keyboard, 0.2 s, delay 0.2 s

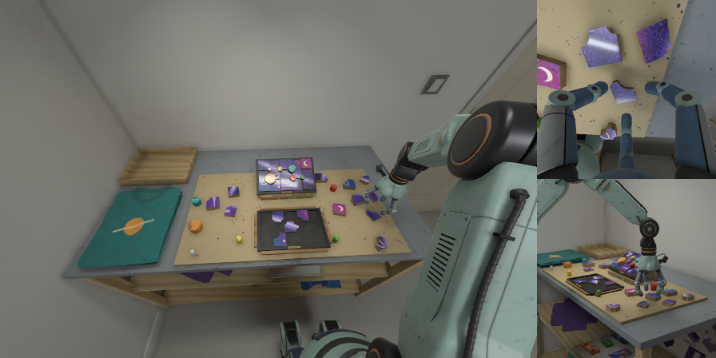R 445 603 417, 0 100 0, 93 0 -37, 60, tips 0 -38 147, 33 19 147, -33 19 147. Base. Camera 678, 0 74 68, 100 0 0

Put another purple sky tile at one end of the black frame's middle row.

> d11 f6 w19 q6
